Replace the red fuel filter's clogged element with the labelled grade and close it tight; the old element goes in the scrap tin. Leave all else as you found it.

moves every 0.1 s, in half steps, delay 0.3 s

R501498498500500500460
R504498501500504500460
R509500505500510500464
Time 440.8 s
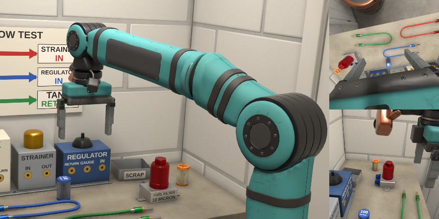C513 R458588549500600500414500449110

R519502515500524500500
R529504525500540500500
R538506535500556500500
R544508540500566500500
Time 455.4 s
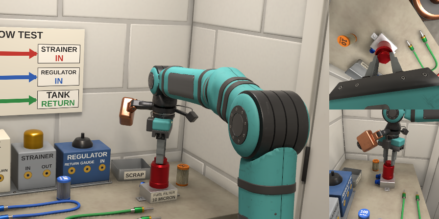C513 R505617597500600500521500402031

R501496498500362500500
R501496498500362500500
R500496497500370500500
R500496497500408500500
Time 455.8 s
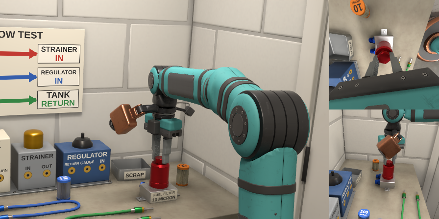C513 R506617597500600500581500441031

hold
hold
hold
hold
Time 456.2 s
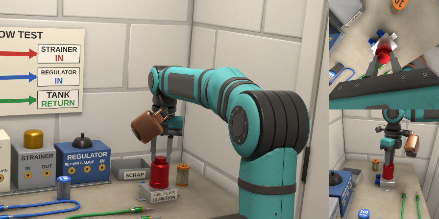C513 R506617597500600500600500506031

R500496497500502500515
R500496497500510500500
R501496498500528500500
R501498498500548500500
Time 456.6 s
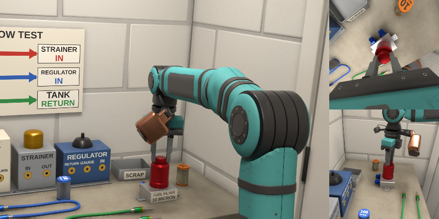C513 R506617597500600500600500509033

R501498498500582500500
R500498497500610500500
R500498497502630501500
R500498497502636501500
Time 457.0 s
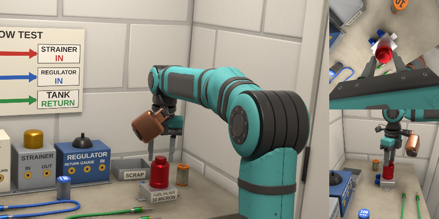C513 R506617597500600500599499489046

R501498498502636501500
R501498498500636500500
R501498498500636500500
R500498497500638500500
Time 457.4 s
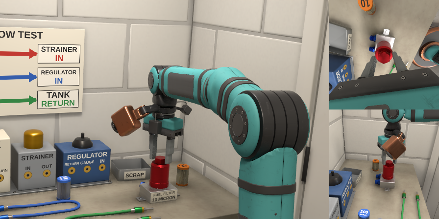C513 R506617597500600500564500423046

R500498497502638501500
R500498497503638500500
R500498497501636498500
R500498497500636500500
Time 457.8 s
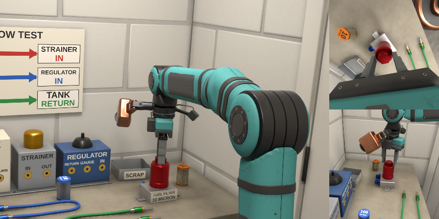C513 R506617597500600499476499403046

R501498498500636500500
R501496498500638500500
R501496498501638498500
R500498497501636498500
